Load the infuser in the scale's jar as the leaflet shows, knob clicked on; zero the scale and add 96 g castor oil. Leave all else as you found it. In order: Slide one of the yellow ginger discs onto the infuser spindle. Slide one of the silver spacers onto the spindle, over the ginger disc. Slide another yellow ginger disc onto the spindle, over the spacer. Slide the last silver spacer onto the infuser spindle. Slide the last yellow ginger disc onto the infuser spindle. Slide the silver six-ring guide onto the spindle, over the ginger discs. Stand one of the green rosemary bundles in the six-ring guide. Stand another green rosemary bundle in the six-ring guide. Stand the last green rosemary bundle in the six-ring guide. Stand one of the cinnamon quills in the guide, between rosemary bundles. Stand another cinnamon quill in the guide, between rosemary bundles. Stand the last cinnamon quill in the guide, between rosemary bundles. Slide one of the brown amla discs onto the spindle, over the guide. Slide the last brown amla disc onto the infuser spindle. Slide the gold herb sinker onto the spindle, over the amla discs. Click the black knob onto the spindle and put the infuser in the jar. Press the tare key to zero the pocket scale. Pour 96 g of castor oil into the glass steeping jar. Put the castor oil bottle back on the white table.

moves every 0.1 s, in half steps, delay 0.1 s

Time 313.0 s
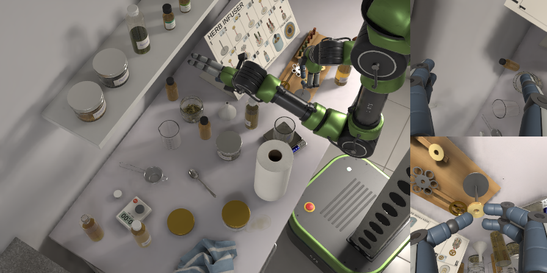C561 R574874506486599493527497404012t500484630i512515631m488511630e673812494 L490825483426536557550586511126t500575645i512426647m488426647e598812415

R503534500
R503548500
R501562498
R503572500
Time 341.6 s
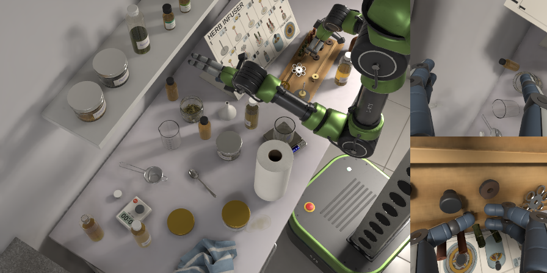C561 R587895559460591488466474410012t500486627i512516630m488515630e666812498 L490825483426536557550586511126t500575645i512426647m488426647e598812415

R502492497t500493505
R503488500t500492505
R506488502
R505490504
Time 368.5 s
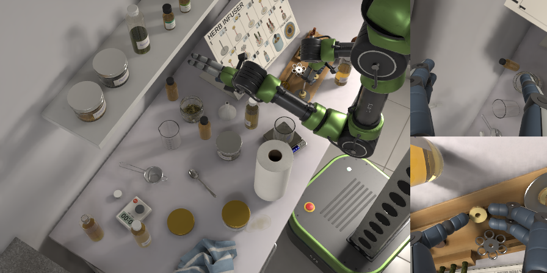C561 R589896527500600500430500428026t500478629i512521631m488521630e656811497 L490825483426536557550586511126t500575645i512426647m488426647e598812415

Rt500505500i500495500m500495500
R503500500t500504500i500495500m500495500
Rt500504501i500495500m500495500
Rt500501499i500499499m500499499
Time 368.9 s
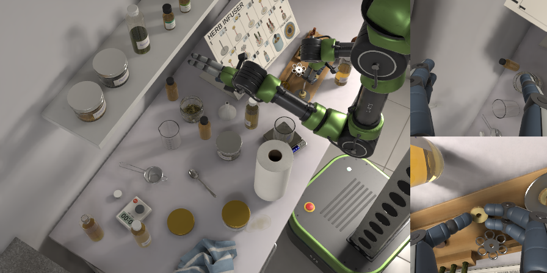C561 R589896527500600500430500428016t500483629i512516631m488515631e656811497 L490825483426536557550586511126t500575645i512426647m488426647e598812415

Rt500503498i500498498m500498498
hold
R501496498t500503499i500496499m500497499
R501490498
R499470494500496500500
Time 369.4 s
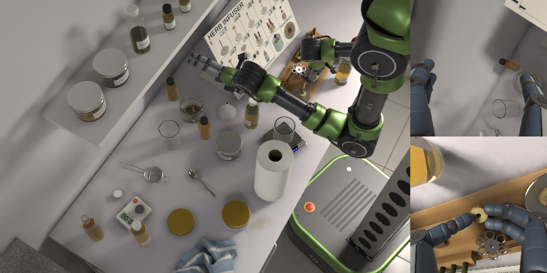C561 R589896527500600500430500428014t500484628i512515631m488515630e656811497 L490825483426536557550586511126t500575645i512426647m488426647e598812415

R492438487500490500500t500503499m500497499
R483416476502478501500t500504498i500497498
R475414462503468500500t500505498m500497499
R472428453504460498500t500506497i500496498
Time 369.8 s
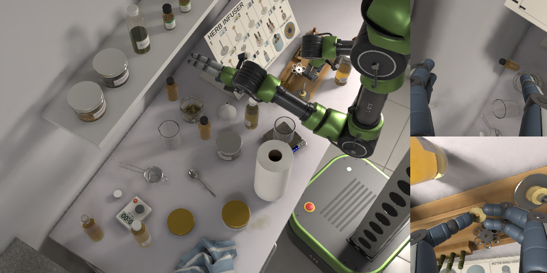C561 R588888525500600500434500425013t500484629i512514631m488514630e659811496 L489825483426536557550586511126t500575645i512426647m488426647e598812415

R469438448504456498500m500496498
R467446447504456498500t500507497i500495498m500495498
R467448447504456498500
R466450448504456498500t500508496i500494497m500494497
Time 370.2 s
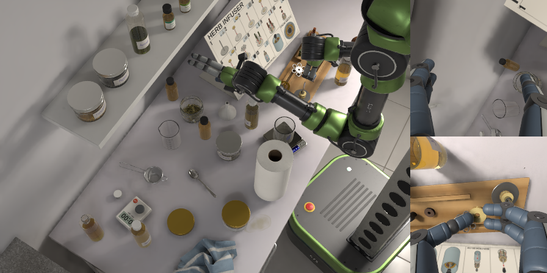C561 R583877517501600503453503412013t500485629i512514631m488514630e660811495 L490825483426536557550586511126t500575645i512426647m488426647e598812415

R467452447504456498500
R471470455503460500500t500509495i500492497m500493497
R480504463501468498500
R488524476500480500500t500510494i500492496m500492496
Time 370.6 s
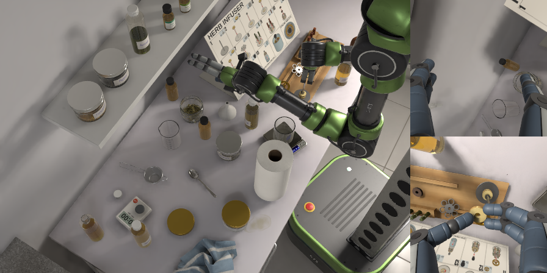C561 R577870509501600505476506403012t500485629i512514631m488514631e659811493 L489825483426536557550586511126t500575645i512426647m488426647e598812415

hold
R498512496500496500500
hold
R503500500
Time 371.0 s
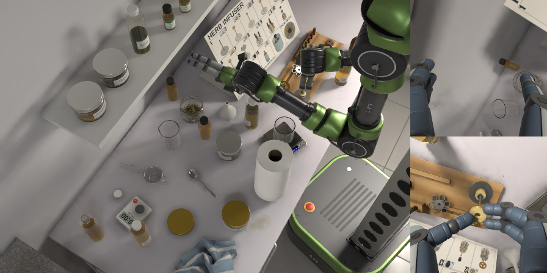C561 R575873506501600506485506401012t500485629i512514631m488514631e658811493 L489825483426536557550586511126t500575645i512426647m488426647e598812415

hold
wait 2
R501506498501500498500
R501510498505500496500
R501516498
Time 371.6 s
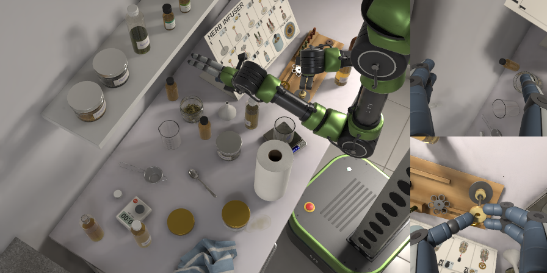C561 R575873506501600506486506401012t500485629i512514631m488514631e658811493 L490825483426536557550586511126t500575645i512426647m488426647e598812415

R501520498502500497500
R501528498501500498500
R503534500
R503548500
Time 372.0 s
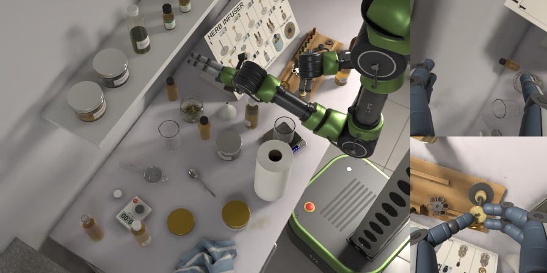C561 R575876506503600508486508401012t500485629i512514631m488514631e656811492 L489825483426536557550586511126t500575645i512426647m488426647e598812415

R503560500
R503564500
R501556498
R501538498
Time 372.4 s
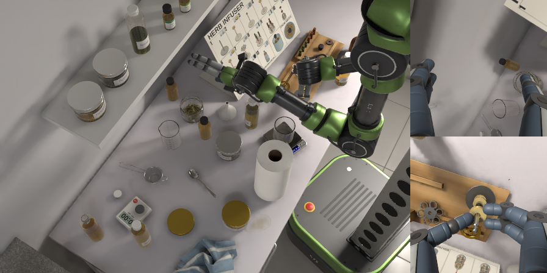C561 R575885506504600508486509401012t500485629i512514631m488514631e654810492 L490825483426536557550586511126t500575645i512426647m488426647e598812415

hold
hold
Rt500511493i500491495
hold
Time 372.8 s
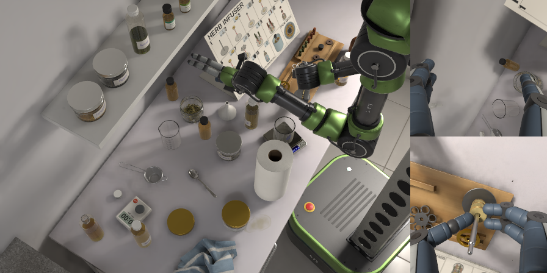C561 R575890506503600508486509401012t500485629i512514631m488514631e653810492 L489825483426536557550586511126t500575645i512426647m488426647e598812415

hold
Rt500506497i500495498m500496498
R502498501t500500501i500499500m500499500
Rt500498500i500502500m500502500
Rt500497500i500503500m500503500
Rt500495500i500507500m500506500
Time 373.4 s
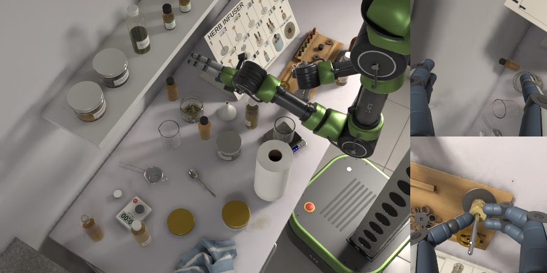C561 R575890506503600508486508401013t500484629i512514631m488514631e653810492 L489825483426536557550586511126t500575645i512426647m488426647e598812415

Rt500487500i500513500m500513500
Rt500484501i500516500m500516501
Rt500488501
hold
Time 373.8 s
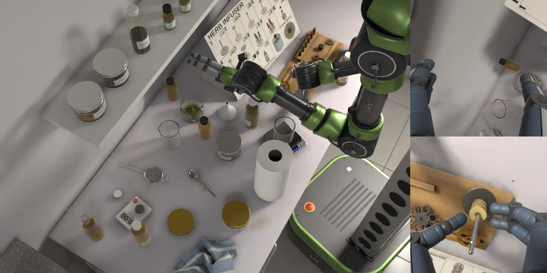C561 R575890506503600508486509401037t500472630i512526632m488526631e653810492 L489825483426536557550586511126t500575645i512426647m488426647e598812415

hold
R503476500
R503438500
R502402504499502502500
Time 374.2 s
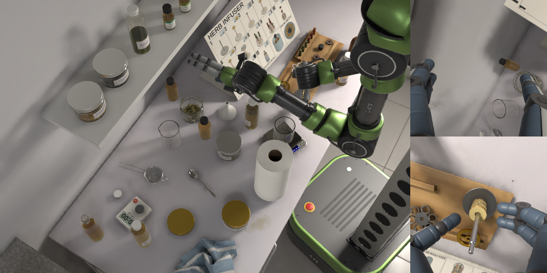C561 R575890506503600508486508401049t500467630i512533631m488533632e653810492 L489825483426536557550586511126t500575645i512426647m488426647e598812415

R503382510499506504500
R504396525500514507500
R505430545501524513500
R504474562500532520500
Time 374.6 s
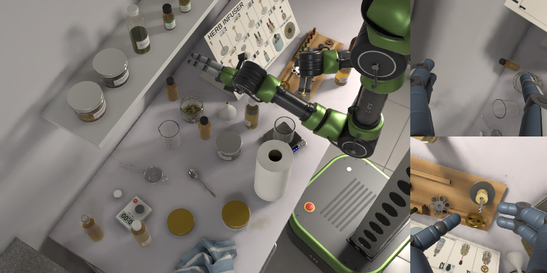C561 R575873507501600508483508402049t500467630i512533631m488533632e657811493 L490825483426536557550586511126t500575645i512426647m488426647e598812415

R503512571501536523500
R504538574500538524500
R505550572500538524500
R506554573500538524500
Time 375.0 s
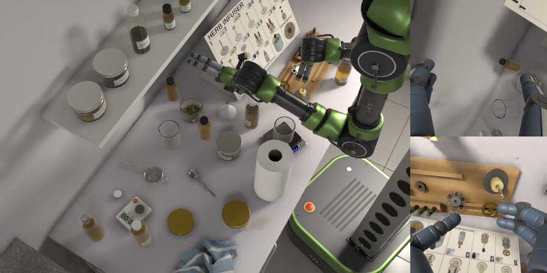C561 R575872518491599508464504407049t500467630i512533631m488533632e660811494 L489825483426536557550586511126t500575645i512426647m488426647e598812415

R505554572500538524500
R505560565501534523500
R503570551502526518500
R503564534502518511500
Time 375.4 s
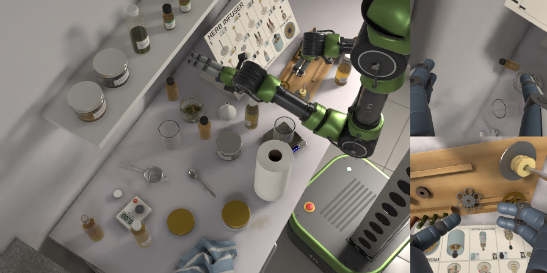C561 R575881530480597510445498417049t500466630i512533631m488533632e661811496 L490825483426536557550586511126t500575645i512426647m488426647e598812415

R503544517
hold
hold
hold
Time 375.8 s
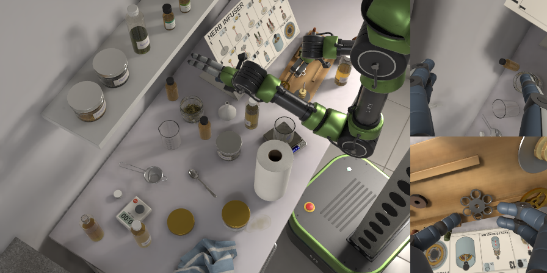C561 R575890534476596513439495421049t500466630i512533631m488533632e659811496 L489825483426536557550586511126t500575645i512426647m488426647e598812415

hold
R497512500
R496524502
R492532504500502500500
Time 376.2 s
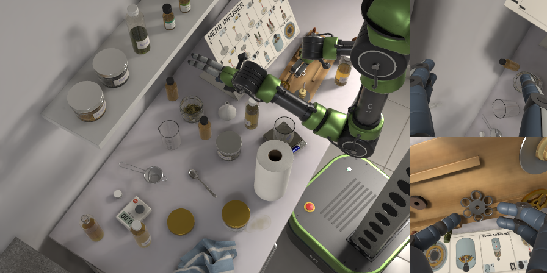C561 R575891534477596513438496421049t500466630i512533631m488533632e659811497 L490825483426536557550586511126t500575645i512426647m488426647e598812415

R492532504
R496522502
hold
hold
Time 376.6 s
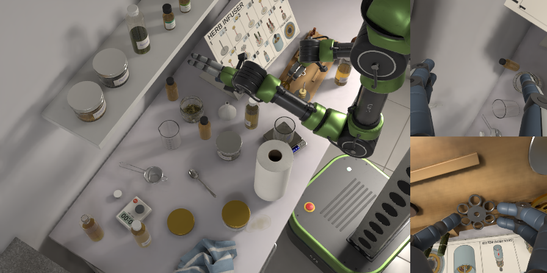C561 R574896535477596513438496422049t500466630i512533631m488533632e655810497 L489825483426536557550586511126t500575645i512426647m488426647e598812415

hold
Rt500504499i500495499m500496499
Rt500505499m500495499
Ri500495499
Rt500505500i500495500m500494500
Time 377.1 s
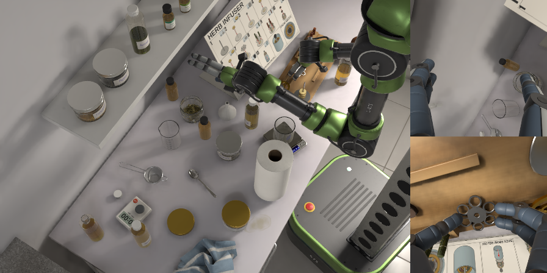C561 R574896535477596513438496422042t500470630i512529631m488529631e655810497 L490825483426536557550586511126t500575645i512426647m488426647e598812415

Rt500505500i500499500m500499500
Rt500505500i500501500
Rt500502498i500498499m500497498
Rt500503498i500496499m500495498
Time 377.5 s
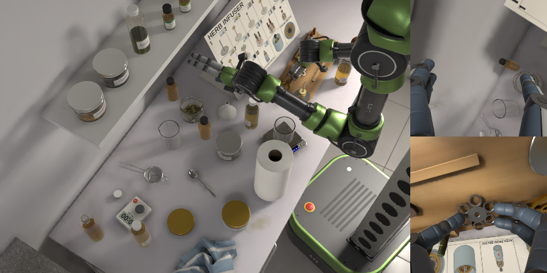C561 R574896535477596513438496422039t500473630i512528631m488529631e655810497 L490825483426536557550586511126t500575645i512426647m488426647e598812415

Rt500503498i500495499m500494498
R503494500t500505498i500495499
R504482498t500506498
R504448495501496498500
R503416490501490498500t500507497i500494498m500494498
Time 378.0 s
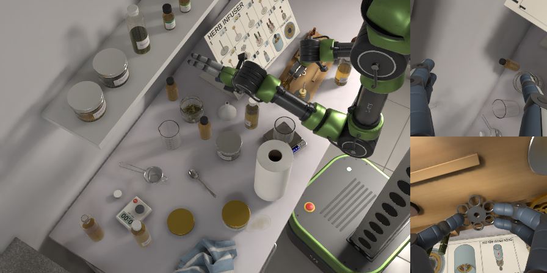C561 R574894535477596513438496422039t500472629i512528631m488528631e655811497 L489825483426536557550586511126t500575645i512426647m488426647e598812415

R504406478501478496500
R503418468501468491500
R505440459501460488500
R502458457499456487500
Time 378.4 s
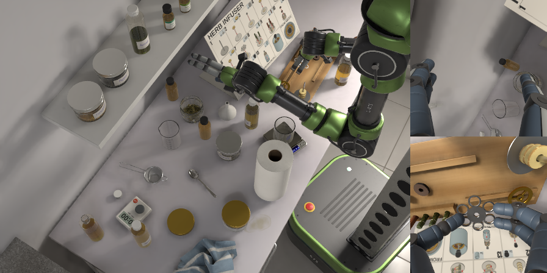C561 R574881531478597511448498415039t500472629i512528631m488528631e661811496 L490825483426536557550586511126t500575645i512426647m488426647e598812415

R504472456499456487500
R503480455499456487500
R503482455499456487500
R503484455499456487500
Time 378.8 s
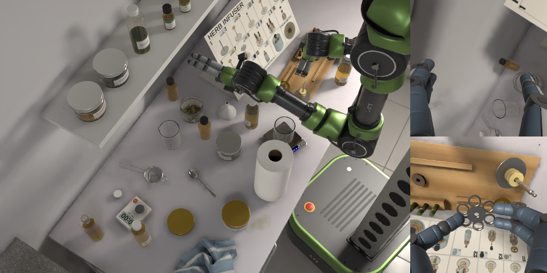C561 R575876524484598506471501404039t500472629i512528631m488528631e664812495 L489825483426536557550586511126t500575645i512426647m488426647e598812415

R503484455499456487500
R504484454500456490500
R504484454500454490500
R503484455498456489500
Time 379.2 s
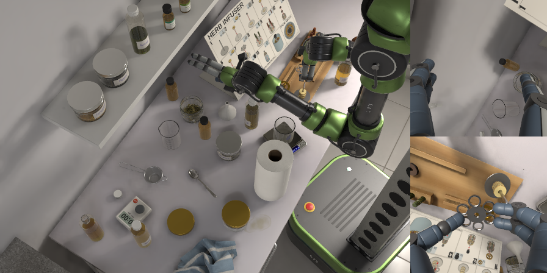C561 R575873516490599502496502400039t500472629i512528631m488528631e666812494 L490825483426536557550586511126t500575645i512426647m488426647e598812415

R503486455499456487500
R503488455499456487500
R503498458500460490500
R503508465499466492500
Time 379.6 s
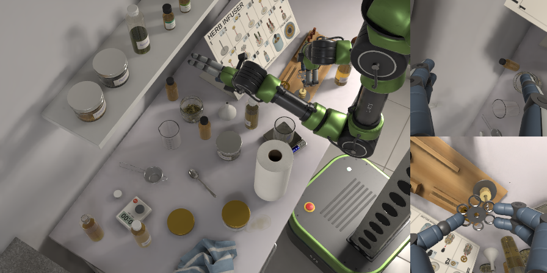C561 R575871509496600500521501402039t500472629i512528631m488528631e667812494 L490825483426536557550586511126t500575645i512426647m488426647e598812415

R504510478499478494500
R504506488500488497500
R502502497
hold
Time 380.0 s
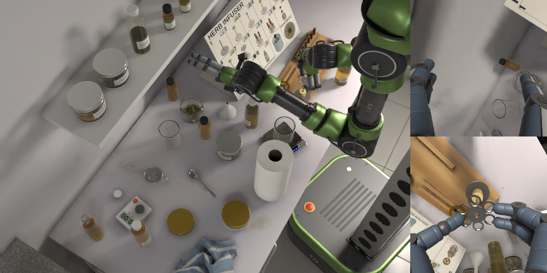C561 R576873505500600500533500406039t500472629i512528631m488528631e668812494 L490825483426536557550586511126t500575645i512426647m488426647e598812415

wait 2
R503504500
R503510500498500499500
R503516500
R500520500
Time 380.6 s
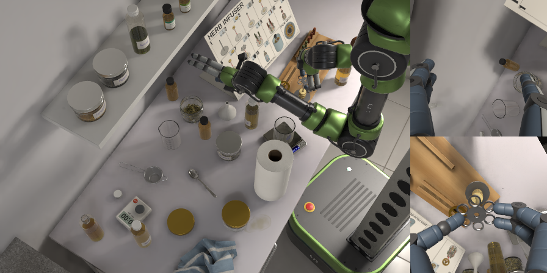C561 R576874505500600500533500406039t500472629i512528631m488528631e668812494 L490825483426536557550586511126t500575645i512426647m488426647e598812415

R500522500
R503528500
R503542500
R503556500
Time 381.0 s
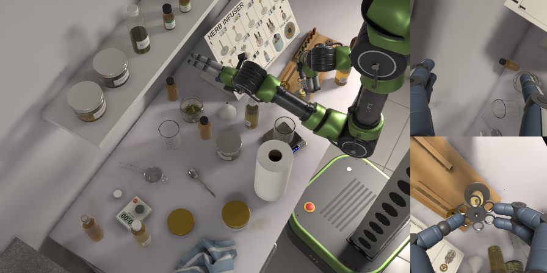C561 R575877505500600499534499406039t500472629i512528631m488528631e667812494 L489825483426536557550586511126t500575645i512426647m488426647e598812415

R501560498
R500554500
R500534500
R503518500
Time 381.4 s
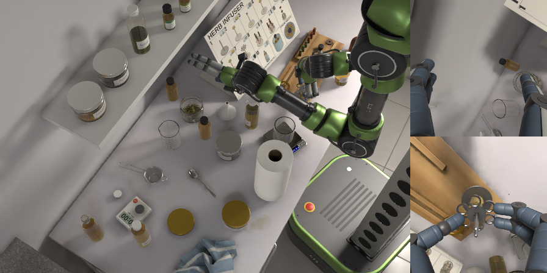C561 R575887505500600499533499406039t500472629i512528631m488528631e665812494 L490825483426536557550586511126t500575645i512426647m488426647e598812415

R503504500499500502500
hold
hold
hold
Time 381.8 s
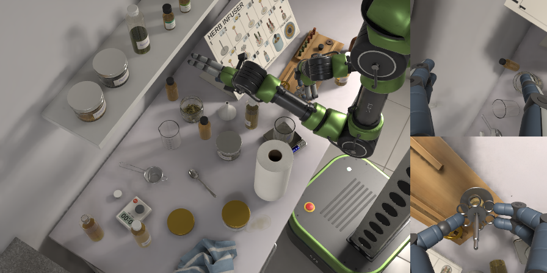C561 R575889505500600499534499406039t500472629i512528631m488528631e665812494 L490825483426536557550586511126t500575645i512426647m488426647e598812415

Rt500504499i500497499m500497500
Rt500499500i500499500m500499500
Rt500498500i500502500m500502500
Rt500497500i500503500m500503500
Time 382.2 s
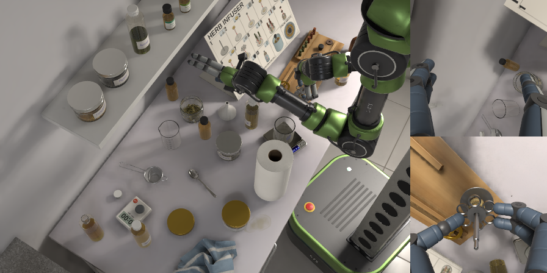C561 R575889505500600499533499406039t500471629i512527631m488528631e665812494 L490825483426536557550586511126t500575645i512426647m488426647e598812415

Rt500496500i500505500m500504500
hold
Ri500502500
hold
R503490500
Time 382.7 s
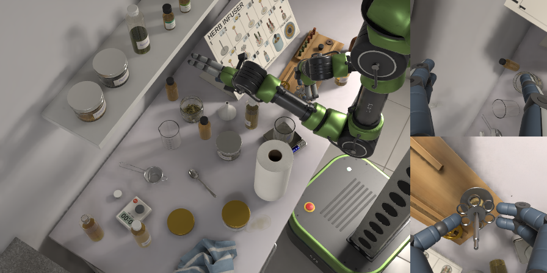C561 R575889505500600499533499406047t500468629i512532631m488532631e665812494 L490825483426536557550586511126t500575645i512426647m488426647e598812415

R503470500
R503464500
R501470498
hold
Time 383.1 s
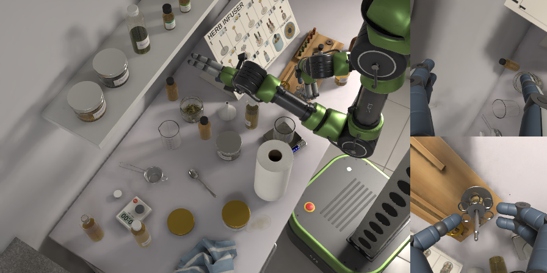C561 R576886505500600499533499406048t500467629i512532631m488532631e666812494 L489825483426536557550586511126t500575645i512426647m488426647e598812415

hold
hold
hold
Rt500497502i500502502m500502502
Rt500488511i500511510m500511510
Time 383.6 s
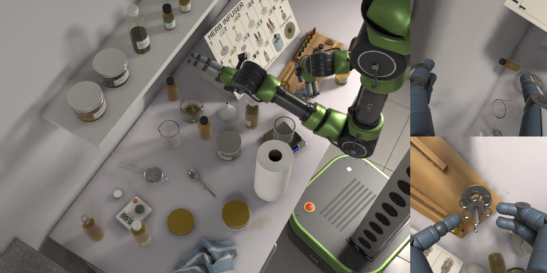C561 R575884505500600499533499406048t500467629i512532631m488532631e666812494 L489825483426536557550586511126t500575645i512426647m488426647e598812415

Rt500473516i500526515m500526515
Rt500466513i500530513m500531513
Rt500472505i500525506m500525506
Rt500485501i500513502
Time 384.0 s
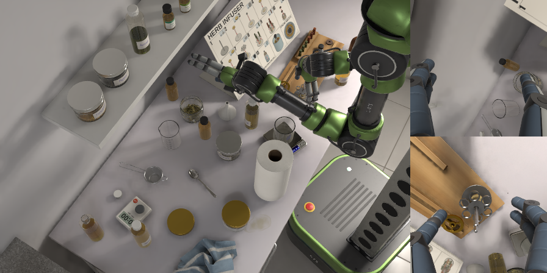C561 R575884505500600499533499406109t500436646i512562647m488562647e666812494 L490825483426536557550586511126t500575645i512426647m488426647e598812415

Rt500493499i500509499m500509499
hold
hold
R502484501t500508500i500491500m500490500
R502470501t500512500i500487500m500487500
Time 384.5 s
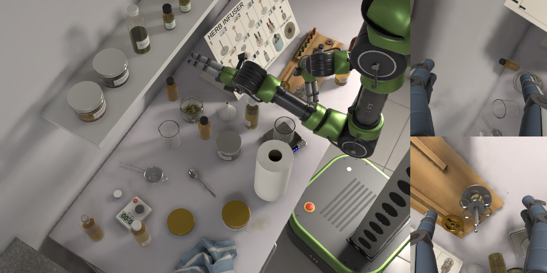C561 R575884505500600499533499406126t500425645i512573646m488574646e666812494 L490825483426536557550586511126t500575645i512426647m488426647e598812415

R502458501t500512500i500488500m500488500
R503456500t500511500i500489500m500489500
R502454501t500511500i500488500m500488500
R502454504t500511500i500488500m500488500
